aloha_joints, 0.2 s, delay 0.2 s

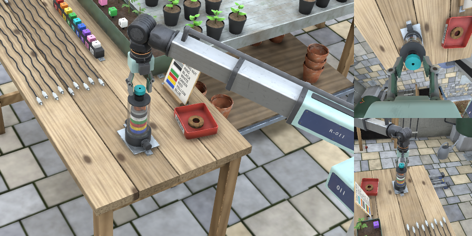R joints 54 100 177 177 0 -101 -132, 518 -649 225, 0 0 -100, -98 21 0, 49. Torso joints 615. Base. Camera 1253 625 1421, -43 -61 -67, -85 52 7
[0.946, 1.754, 0.177, 0.177, 0.001, -1.755, -2.301, 0.51, 0.615, 0.000, 0.000, 0.000]

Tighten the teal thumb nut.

[0.946, 1.754, 0.177, 0.177, 0.000, -1.755, -2.512, 0.09, 0.615, 0.000, 0.000, 0.000]
